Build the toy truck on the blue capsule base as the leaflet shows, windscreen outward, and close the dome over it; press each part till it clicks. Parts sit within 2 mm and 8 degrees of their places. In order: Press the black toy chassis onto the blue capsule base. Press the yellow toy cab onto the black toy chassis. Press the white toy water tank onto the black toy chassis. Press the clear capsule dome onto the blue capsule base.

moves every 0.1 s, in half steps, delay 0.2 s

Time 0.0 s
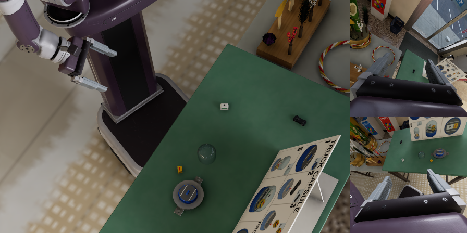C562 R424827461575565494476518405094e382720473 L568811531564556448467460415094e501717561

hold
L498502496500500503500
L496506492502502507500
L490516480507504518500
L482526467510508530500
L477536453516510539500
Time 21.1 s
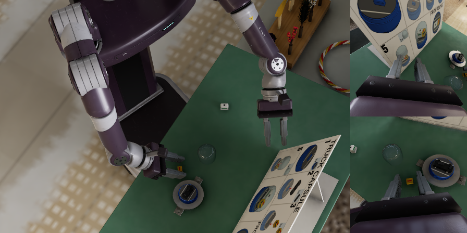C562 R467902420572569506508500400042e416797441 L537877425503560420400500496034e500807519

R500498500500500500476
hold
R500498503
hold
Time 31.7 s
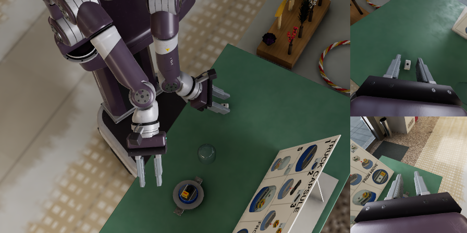C562 R451842383503563423400501497032e414771477 L504899472572569498497501400042e463795497

hold
hold
L499498502499500502460
L500498503499500502460
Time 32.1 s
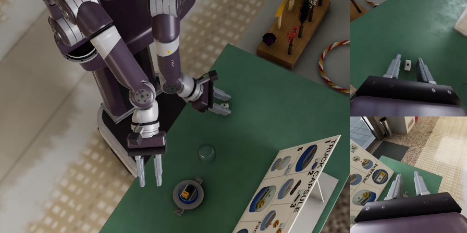C562 R451842383503563423400501497032e414771477 L504901472572569498496501400042e464797496

L500498503500500500460
L500498503500500500485
hold
hold
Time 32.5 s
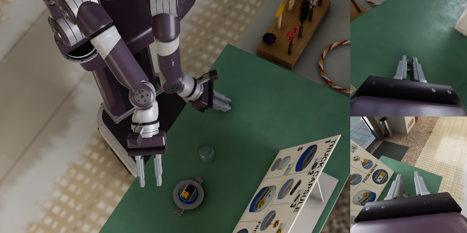C562 R451842383503563423400501497032e414771477 L504901472571570498496500400015e464796496

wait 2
L499488502
L499476502
L496460495500508503500
L491452488501520508500
L485464479503534517500
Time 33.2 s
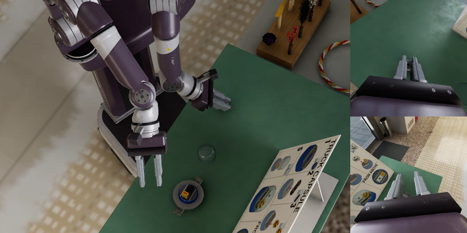C562 R451842383503564423400501497032e414771477 L504899472571570497496500400015e464794497

R500498503 L480480473503544522500
L477488468502548524500
L473488465501550523500
L473488463499552522500
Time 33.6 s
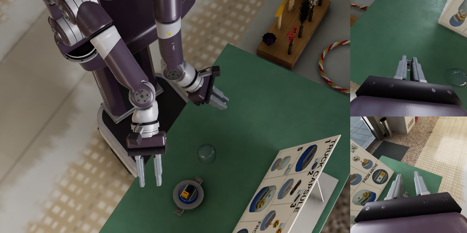C562 R451842383503563423400501497032e414772477 L501891467561577483473500404015e466783504

L473488460499554519500
L472488454495554514500
L470486450492554511500
L469486445490554507500
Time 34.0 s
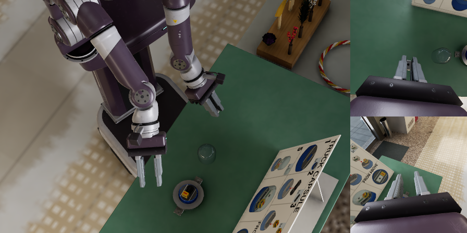C562 R451842383503564423400501497032e414772477 L495889459539585464439494421015e471778510

L471488441489554504500
L474490438487554500500
L476490438486554499500
Re500498500 L478490442487552498500e509578534
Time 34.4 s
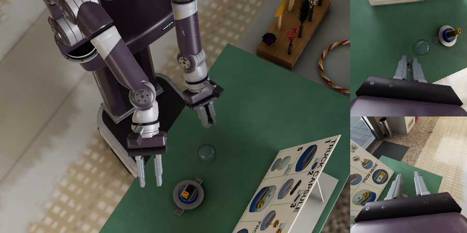C562 R451842383503564423400501497032e414772477 L489887447517584448413487452015e475782516

L476488442485552496500
Re501498498 L476490432484552495500e515548479
L477492431482552494500
L478494429482552491500e521544455
